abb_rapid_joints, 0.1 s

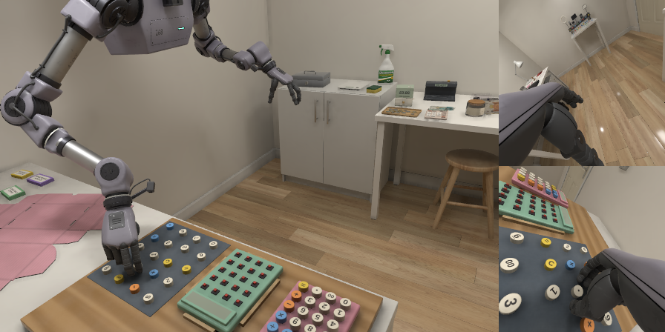R joints -39 34 100 -14 -47 86, 240 -516 39, 0 1 -100, 62 -79 0, 33, tips 15 23 124, 23 71 125, 5 71 125, -11 40 67, -27 38 60. L joints -40 50 136 13 -55 42, 325 366 202, 0 0 -100, -100 0 0, 96, tips 15 12 123, 26 -105 124, 5 -106 125, -16 -106 122, -40 -102 103. Torso joints 692. Base. Camera 800 -1012 588, -39 82 -42, 91 40 -8
T_ROB_R: MoveAbsJ [-39.4,34.3,100.5,-13.6,-47.3,86.1], vmax, fine, tool0;
T_ROB_R: g_MoveTo 33.0;
T_ROB_R: Set_thumb [15.4,22.8,124.2];
T_ROB_R: Set_index [22.6,70.9,125.3];
T_ROB_R: Set_middle [5.0,70.7,125.1];
T_ROB_R: Set_ring [-11.3,40.0,66.6];
T_ROB_R: Set_little [-27.1,37.7,60.0];
T_ROB_L: MoveAbsJ [-39.5,50.0,135.5,12.6,-54.9,41.9], vmax, fine, tool0;
T_ROB_L: g_MoveTo 96.0;
T_ROB_L: Set_thumb [15.0,12.0,123.1];
T_ROB_L: Set_index [25.9,-105.4,124.4];
T_ROB_L: Set_middle [5.0,-106.2,125.3];
T_ROB_L: Set_ring [-16.1,-106.3,121.7];
T_ROB_L: Set_little [-39.7,-102.0,103.2];
Set_torso [692.1];
Set_base [0.0,0.0,0.0];

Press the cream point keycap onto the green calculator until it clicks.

T_ROB_R: MoveAbsJ [-39.0,33.7,99.9,-14.0,-47.0,85.8], vmax, fine, tool0;
T_ROB_R: g_MoveTo 33.6;
T_ROB_R: Set_thumb [15.3,22.6,124.6];
T_ROB_R: Set_index [22.6,70.3,125.8];
T_ROB_R: Set_middle [5.0,70.7,125.0];
T_ROB_R: Set_ring [-11.3,40.0,66.8];
T_ROB_R: Set_little [-26.7,37.6,59.5];
T_ROB_L: MoveAbsJ [-39.6,50.1,135.5,12.6,-54.8,42.0], vmax, fine, tool0;
Set_base [-0.1,0.0,0.0];
